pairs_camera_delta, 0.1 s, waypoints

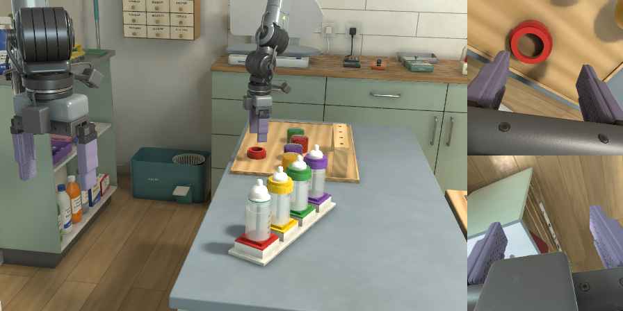R -262 29 842, -2 94 35, -95 -13 29, 94. L 73 -65 1677, -2 94 35, 24 35 -91, 74. Base. Camera 605, 2 -94 -35

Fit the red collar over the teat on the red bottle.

R: position x=+0 y=+0 z=-1 rotation rx=-0.2 ry=-0.5 rz=-0.5 | L: position x=-1 y=+0 z=+21 rotation rx=+0.0 ry=-8.3 rz=-3.3 | base forward=+0 left=+1 turn_left=+0.0
